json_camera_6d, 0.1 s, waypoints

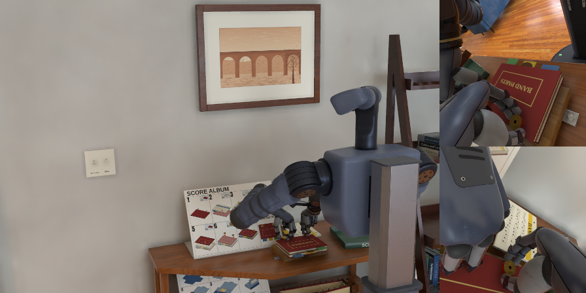R 385 382 2118, 3 98 20, -10 -20 97, 20, tips 15 29 124, 24 63 126, 6 64 125, -10 40 66, -21 39 59. L 282 394 2084, 4 98 21, -96 -2 28, 21, tips 15 -27 124, 24 -62 125, 7 -63 126, -10 -40 66, -22 -39 60. Base. Camera 886, -3 -98 -20
{"right": {"position": [0.385, 0.382, 2.118], "rotation": [-0.994, 0.049, -0.093, -0.101, -0.200, 0.975], "gripper": 0.020, "thumb": [0.015, 0.029, 0.124], "index": [0.024, 0.063, 0.126], "middle": [0.006, 0.064, 0.125], "ring": [-0.010, 0.040, 0.066], "little": [-0.021, 0.039, 0.059]}, "left": {"position": [0.282, 0.394, 2.084], "rotation": [-0.282, 0.208, -0.937, -0.959, -0.024, 0.283], "gripper": 0.021, "thumb": [0.015, -0.027, 0.124], "index": [0.024, -0.062, 0.125], "middle": [0.007, -0.063, 0.126], "ring": [-0.010, -0.040, 0.066], "little": [-0.022, -0.039, 0.060]}, "base": [0.000, 0.000, 0.000]}

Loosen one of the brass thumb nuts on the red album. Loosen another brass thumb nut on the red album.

{"right": {"position": [0.385, 0.383, 2.118], "rotation": [-0.976, 0.072, -0.206, -0.216, -0.193, 0.957], "gripper": 0.005, "thumb": [0.015, 0.036, 0.122], "index": [0.023, 0.061, 0.125], "middle": [0.006, 0.061, 0.124], "ring": [-0.010, 0.040, 0.063], "little": [-0.020, 0.039, 0.056]}, "left": {"position": [0.282, 0.394, 2.084], "rotation": [-0.167, 0.209, -0.964, -0.985, 0.000, 0.170], "gripper": 0.005, "thumb": [0.015, -0.035, 0.123], "index": [0.023, -0.060, 0.125], "middle": [0.007, -0.058, 0.124], "ring": [-0.010, -0.041, 0.065], "little": [-0.021, -0.039, 0.059]}, "base": [0.000, 0.000, 0.001]}
